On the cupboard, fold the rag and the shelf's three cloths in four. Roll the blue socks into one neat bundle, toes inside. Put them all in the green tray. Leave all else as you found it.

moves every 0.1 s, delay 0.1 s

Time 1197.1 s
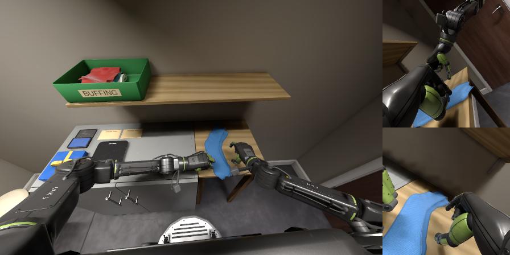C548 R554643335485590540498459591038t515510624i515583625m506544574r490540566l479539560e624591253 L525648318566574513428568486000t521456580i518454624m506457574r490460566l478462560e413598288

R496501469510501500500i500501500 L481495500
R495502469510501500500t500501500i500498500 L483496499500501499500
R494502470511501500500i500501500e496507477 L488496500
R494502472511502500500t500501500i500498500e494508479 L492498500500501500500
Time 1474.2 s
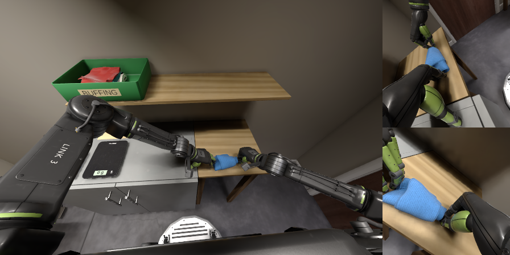C548 R565656331490599506485493599000t513542625i517552626m507545563r490543556l478542551e626584254 L515656321497600500402497481096t515512623i521399626m504394625r488394621l472399604e435557310

R498499499 L503499499e498506499
R497499499 L503499500e501505500
L503500499e501506500
R498498499 L503497499e498505499
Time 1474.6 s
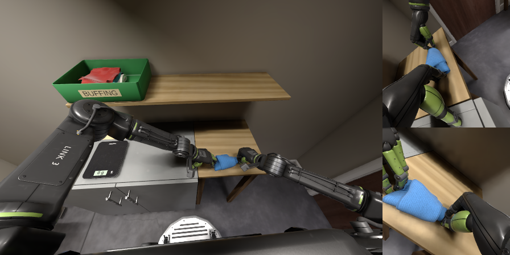C548 R565656331490599506485493599000t513542625i517552626m507545563r490543556l478542551e626585254 L516656321497600500402497481096t515512623i521399626m504394625r488394621l472399604e435560310

R497498499 L502499499e500508499
L502500499e500508499
R498500499 L501500499e499507499
R498499499 L501499499e499507499
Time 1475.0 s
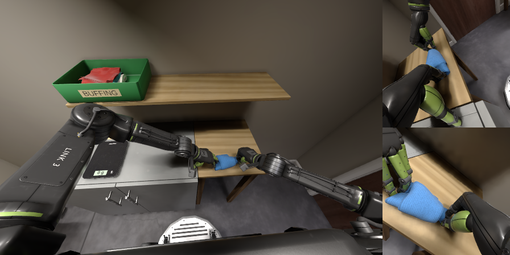C548 R564656331490599506485493599000t513542625i517552626m507545563r490543556l478542551e626586255 L517656321497600500402497481096t515512623i521399626m504394625r488394621l472399604e434563309

Le499506499
L500499499e496508498
hold
hold
